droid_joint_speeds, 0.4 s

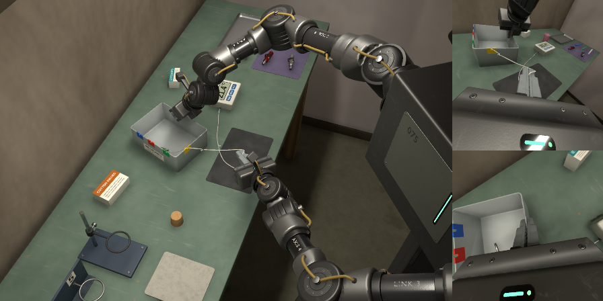R joints 50 70 -69 85 -51 -44 -34, 511 -669 68, 35 -50 -79, -82 -57 0, 2. L joints 54 -19 -104 68 3 -14 -118, 375 -393 125, 14 -95 -28, -99 -14 0, 0. Torso joints 827. Camera 649 418 1169, -18 -62 -77, -96 28 0

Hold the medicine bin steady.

[0.00, 0.00, 0.00, 0.00, 0.00, 0.00, 0.00, 0.97, 0.00, 0.03, 0.01, -0.10, -0.13, -0.05, 0.08, 1.00, 0.000]
